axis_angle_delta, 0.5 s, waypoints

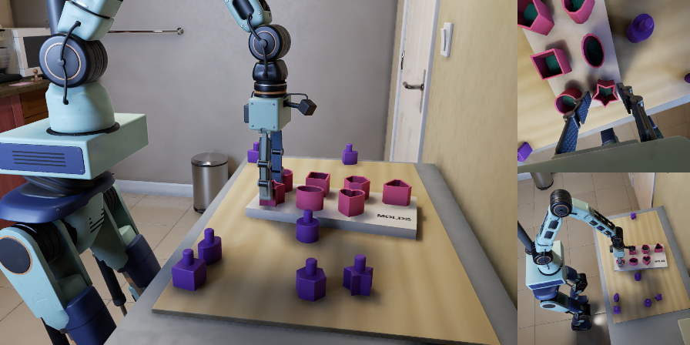R 445 -6 928, 1 -1 -100, -13 -99 1, 61. Base. Camera 592 -857 1251, -19 93 -33, 98 20 -1

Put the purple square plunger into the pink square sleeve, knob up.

position: -0.8 -3.1 4.7; rotation: -0.02 -0.06 -1.00 1.7
base: 0.0 0.0 0.0
